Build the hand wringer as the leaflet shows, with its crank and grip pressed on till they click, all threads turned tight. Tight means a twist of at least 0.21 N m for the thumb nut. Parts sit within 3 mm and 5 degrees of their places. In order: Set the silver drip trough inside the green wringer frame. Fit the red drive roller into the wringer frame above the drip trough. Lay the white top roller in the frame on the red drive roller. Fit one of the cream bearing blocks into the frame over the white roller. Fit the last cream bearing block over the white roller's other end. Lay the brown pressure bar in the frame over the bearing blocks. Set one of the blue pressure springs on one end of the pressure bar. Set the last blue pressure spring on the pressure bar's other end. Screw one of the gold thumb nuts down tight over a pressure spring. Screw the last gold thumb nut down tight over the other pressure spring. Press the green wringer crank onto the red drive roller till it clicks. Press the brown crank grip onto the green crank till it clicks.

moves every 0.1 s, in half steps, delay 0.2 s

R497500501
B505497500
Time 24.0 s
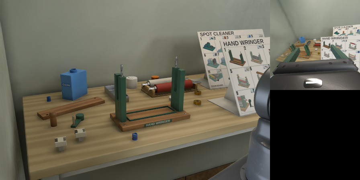C518 R622507454432517571573512567110e600432381

B516491500
R496500502 B528484500
B534481500
B530483501
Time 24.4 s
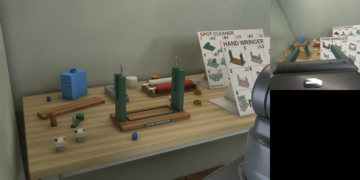C518 R622507458432516572573511567110e600432384

B518490501
hold
hold
hold
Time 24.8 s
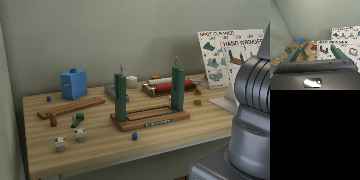C518 R619507472432517571573512567110e597432398

hold
hold
hold
hold
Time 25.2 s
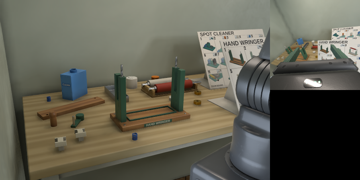C518 R619507470432517571573512567110e597432397

R493500500501498498472
R468504512506488494500
R440512523510478487500
R415518536514468480500
R398520541517460478500
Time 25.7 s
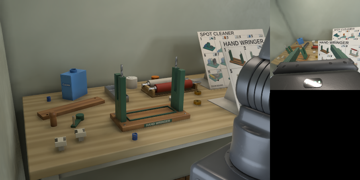C518 R617507471430517569571509570104e597432398

R390522543518456476500
R387524544519454474500
R387524544519454474500
R390526543519456474500
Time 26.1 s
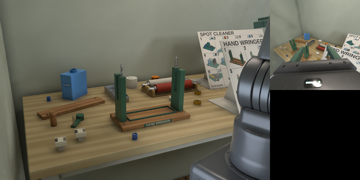C518 R600511479418521553552492585082e594433406

R393526542519456474500
R394526543521456475500
R393526545521456475500
R395526546519456474500
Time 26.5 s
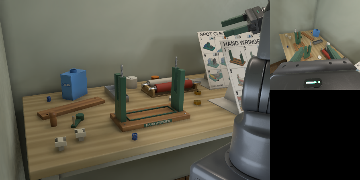C518 R573517490409534523513470595082e588435416

R396526544519456474500
R397526542519456474500
R399526543519456474500
R400526546521456475500
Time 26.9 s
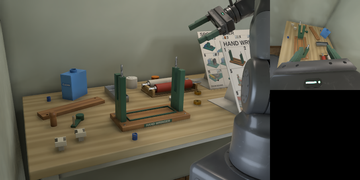C518 R550523500413549498474458587082e579438428

R401530547521456475500
R402536545521454475500
R406544543521454475500
R411552543521454475500
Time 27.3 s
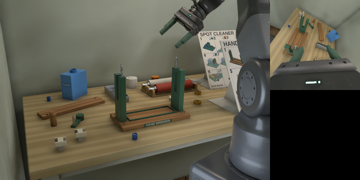C518 R528530511428567480439455565082e566445440

R416562542522454474500
R419570541522454474500
R424576539522456474500
R430582538521456475500
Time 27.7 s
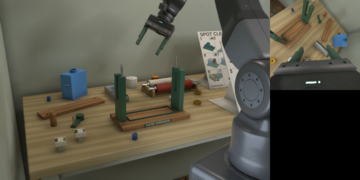C518 R508541521453583469413462531082e548457453

R435586537521456475500
R437588538519456474500
R440586537519456474500
R443584534519460479500
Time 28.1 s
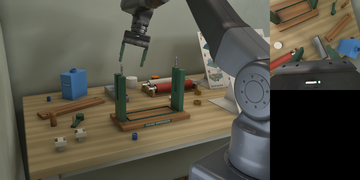C518 R494557529477593471403475499082e530475461

R457572526516470484500
R473558519511480488500
R488538509506490494500
R497522501
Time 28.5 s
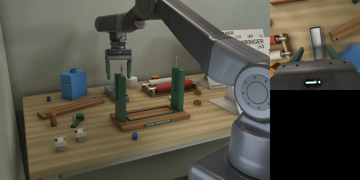C518 R480577537503598481407497465082e514496465

R502508497
hold
hold
hold
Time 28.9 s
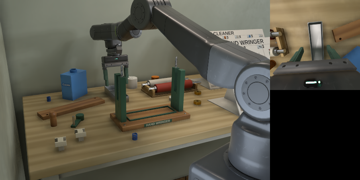C518 R479583539507598484408500460082e512502466

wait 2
R502496497
R503496495
hold
R501498498
hold
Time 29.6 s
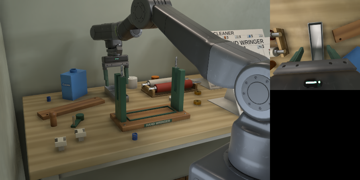C518 R479583538507598484408500461082e512501466

R499502497
R495520493500498500500
R493540489
R494546490
R500540493502500501460
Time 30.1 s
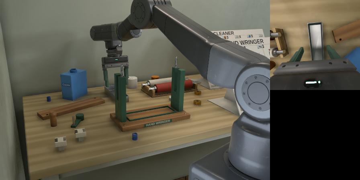C518 R478585538507598484408500460082e511501466

R502524497502500501460
R502510497500500500460
R502502497500500500460
R501498498500500500460
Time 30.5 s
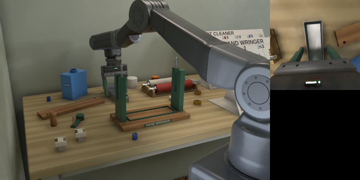C518 R478593537507599484408500460076e510504466

R501498498500500500490
R501498498500500500490
R501498498500500500490
hold
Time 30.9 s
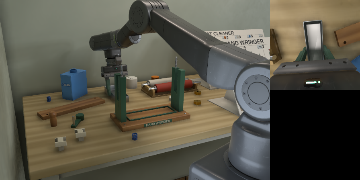C518 R478594537507598484408500460055e510505466

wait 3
R505474491500504500500
R511450481500512500500
R526442459500532500500
R539452437500552500500
R548464417500564500500
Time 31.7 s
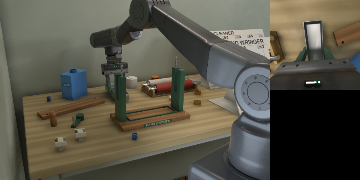C518 R478591536507598484408500462055e511499465

R555476405500572500500
R560486400500574500500
R561492399498574499500
R561496399498574499500
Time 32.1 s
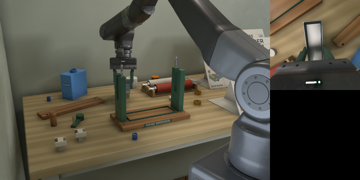C518 R488581518498599483400500509055e520474455

R561498401498574499500
R560498403498572499500
R557498408500570500500
R548500421500560500500
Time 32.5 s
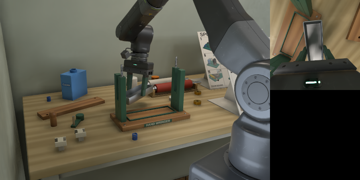C518 R501581497489599487420500560055e529457443

R538502439498546499500
R524508463498528499500
R513510482500512500500
R504506493500504500500
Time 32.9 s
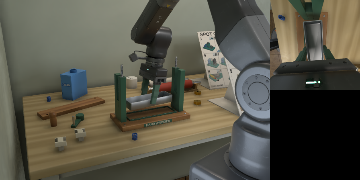C518 R511581480485599492455500589055e536447433

hold
hold
hold
hold
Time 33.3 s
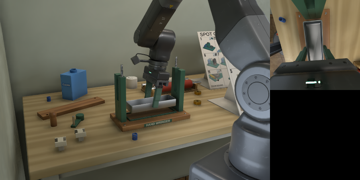C518 R513583478484599493460500592055e536447433

hold
R501498498
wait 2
R501516498
R503530499499498502500
R503528499
R501514498
R500508496
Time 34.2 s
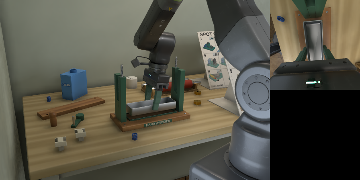C518 R513585478484598493460500592055e535449435

R500508496
R502508497
R502506497
hold
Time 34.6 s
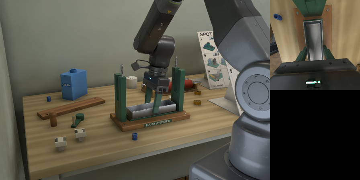C518 R513588478485599493459500591055e534450437

hold
R501498498
R501492498
hold
R501494498
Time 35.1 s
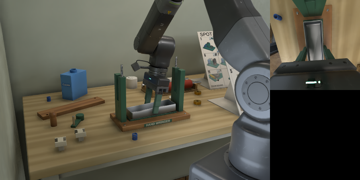C518 R513588478484598493459500591055e534450437

hold
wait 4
R497498498
R495498497
R497502498
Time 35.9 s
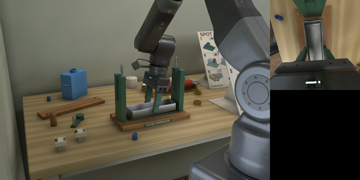C518 R513588478484598492459500591055e534450436

R499504497
R501506498499502502500
R501506498
hold
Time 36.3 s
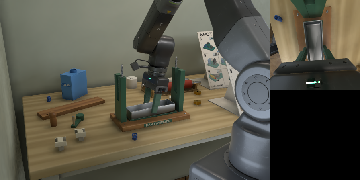C518 R512588478484598492459500591055e534450437

R503502499
R503500499501500498500
hold
hold
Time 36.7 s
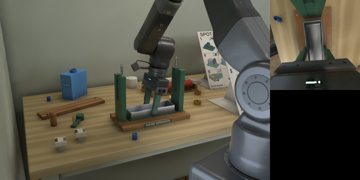C518 R512589478482598492460500592055e534451438

R501496498
R501492498
R501492498
hold
hold
